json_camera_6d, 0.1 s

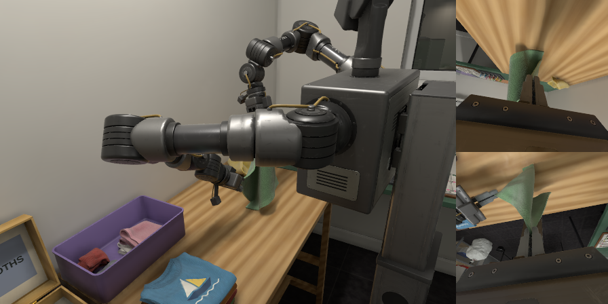R 134 -81 1092, 23 97 7, 59 -19 79, 3. L 37 129 1067, 47 40 79, -81 -16 56, 3. Base. Camera 662, -4 -93 -37
{"right": {"position": [0.134, -0.081, 1.092], "rotation": [-0.777, 0.142, 0.613, 0.585, -0.193, 0.787], "gripper": 0.003}, "left": {"position": [0.037, 0.129, 1.067], "rotation": [-0.356, 0.901, -0.249, -0.810, -0.165, 0.563], "gripper": 0.003}, "base": [0.000, 0.000, 0.000]}

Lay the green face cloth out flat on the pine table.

{"right": {"position": [0.141, -0.080, 1.090], "rotation": [-0.857, 0.166, 0.488, 0.456, -0.197, 0.868], "gripper": 0.004}, "left": {"position": [0.037, 0.123, 1.049], "rotation": [-0.390, 0.867, -0.310, -0.807, -0.160, 0.568], "gripper": 0.004}, "base": [0.000, 0.000, 0.000]}
